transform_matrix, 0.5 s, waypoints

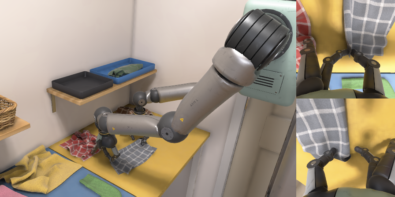R 570 -75 819, -1 -1 -100, 99 -13 -1, 46, tips 0 -33 145, 23 103 129, 0 31 147, -23 100 131. L 581 134 829, -1 -19 -98, -100 5 0, 0, tips 0 21 144, 23 -87 141, 0 3 144, -23 -88 141. Base. Camera -24 854 1549, 47 -79 -41, -84 -54 8
right matrix: 0.135 0.991 -0.011 0.570 0.991 -0.135 -0.006 -0.075 -0.008 -0.010 -1.000 0.819; gripper: 0.046; thumb: 0.000 -0.033 0.145; index: 0.023 0.103 0.129; middle: 0.000 0.031 0.147; ring: -0.023 0.100 0.131
left matrix: -0.049 -0.999 -0.008 0.581 -0.981 0.050 -0.186 0.134 0.186 -0.001 -0.983 0.829; gripper: 0.000; thumb: 0.000 0.021 0.144; index: 0.023 -0.087 0.141; middle: 0.000 0.003 0.144; ring: -0.023 -0.088 0.141
base: 0.000 0.000 0.000

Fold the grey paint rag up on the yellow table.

right matrix: 0.136 0.991 -0.008 0.570 0.991 -0.136 -0.005 -0.075 -0.006 -0.008 -1.000 0.817; gripper: 0.037; thumb: 0.000 -0.029 0.145; index: 0.023 0.102 0.130; middle: 0.000 0.026 0.147; ring: -0.023 0.103 0.128
left matrix: -0.047 -0.999 -0.010 0.580 -0.981 0.048 -0.187 0.135 0.187 0.001 -0.982 0.828; thumb: 0.000 0.003 0.136; index: 0.023 -0.090 0.140; middle: 0.000 0.026 0.128; ring: -0.023 -0.089 0.140
